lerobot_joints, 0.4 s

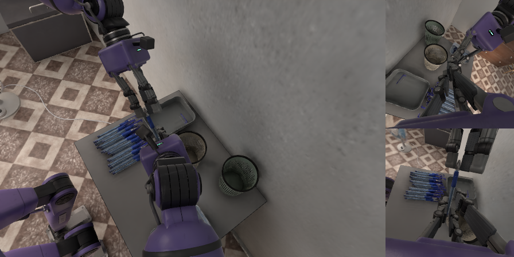R joints 51 72 -23 134 -104 56 -22, 482 -65 785, 22 64 -74, 98 -17 14, 9. L joints 88 80 -57 124 -69 44 5, 498 9 844, -3 -75 -66, -72 -44 53, 4. Torso joints 280. Camera 372 -296 1347, 33 34 -88, 82 -57 8
{"right_j1.pos": 51.3, "right_j2.pos": 72.2, "right_j3.pos": -23.3, "right_j4.pos": 134.3, "right_j5.pos": -103.7, "right_j6.pos": 55.9, "right_j7.pos": -21.6, "right_grip.pos": 7, "left_j1.pos": 88.0, "left_j2.pos": 79.6, "left_j3.pos": -57.0, "left_j4.pos": 123.5, "left_j5.pos": -68.7, "left_j6.pos": 44.3, "left_j7.pos": 5.1, "left_grip.pos": 3, "t1.pos": 280.4}

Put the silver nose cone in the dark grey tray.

{"right_j1.pos": 51.1, "right_j2.pos": 72.4, "right_j3.pos": -23.0, "right_j4.pos": 134.3, "right_j5.pos": -103.4, "right_j6.pos": 55.7, "right_j7.pos": -21.9, "right_grip.pos": 0, "left_j1.pos": 91.2, "left_j2.pos": 81.2, "left_j3.pos": -62.5, "left_j4.pos": 122.7, "left_j5.pos": -65.7, "left_j6.pos": 41.8, "left_j7.pos": 52.2, "left_grip.pos": 3, "t1.pos": 280.4}
